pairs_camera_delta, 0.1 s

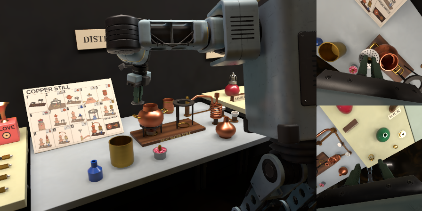R 614 -303 1268, 4 95 31, 99 -8 12, 50. L -92 -29 1057, -11 91 40, 54 -28 79, 11. Base. Camera 1257, -4 -95 -31

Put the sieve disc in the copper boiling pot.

R: position x=+0 y=+0 z=+0 | L: position x=+31 y=-10 z=+36 rotation rx=+0.1 ry=+0.1 rz=-0.1 grip=-11 | base forward=+0 left=+0 turn_left=+0.0
